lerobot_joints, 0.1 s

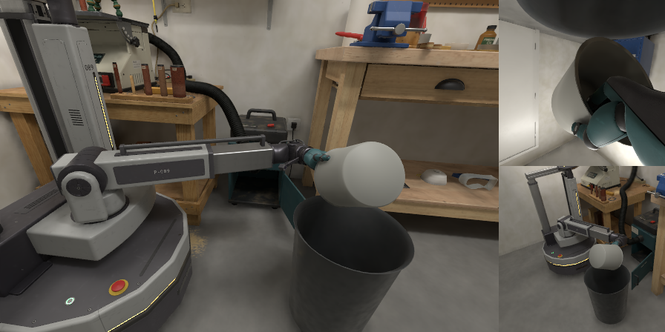R joints -23 91 188 -103 -85 -52, 739 50 587, -2 -76 65, 77 -43 -48, 0, tips 15 41 122, 20 55 121, 4 51 122, -13 53 119, -27 54 107. Torso joints 12. Camera 570 -532 842, -8 89 -45, 99 11 4
{"j1.pos": -22.5, "j2.pos": 90.7, "j3.pos": 187.6, "j4.pos": -103.3, "j5.pos": -85.1, "j6.pos": -52.1, "grip.pos": 0, "thumb_x.pos": 15.1, "thumb_y.pos": 41.0, "thumb_z.pos": 121.6, "index_x.pos": 20.2, "index_y.pos": 55.2, "index_z.pos": 121.0, "middle_x.pos": 4.0, "middle_y.pos": 51.5, "middle_z.pos": 122.5, "ring_x.pos": -12.9, "ring_y.pos": 52.9, "ring_z.pos": 118.7, "little_x.pos": -27.0, "little_y.pos": 53.5, "little_z.pos": 106.9, "t1.pos": 11.5}

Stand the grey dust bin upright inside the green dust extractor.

{"j1.pos": -23.1, "j2.pos": 94.7, "j3.pos": 180.8, "j4.pos": -92.3, "j5.pos": -85.0, "j6.pos": -47.9, "grip.pos": 0, "thumb_x.pos": 14.6, "thumb_y.pos": 70.8, "thumb_z.pos": 104.2, "index_x.pos": 20.2, "index_y.pos": 40.2, "index_z.pos": 114.9, "middle_x.pos": 5.0, "middle_y.pos": 42.2, "middle_z.pos": 117.8, "ring_x.pos": -11.8, "ring_y.pos": 47.1, "ring_z.pos": 116.3, "little_x.pos": -27.0, "little_y.pos": 53.3, "little_z.pos": 107.3, "t1.pos": 11.6}
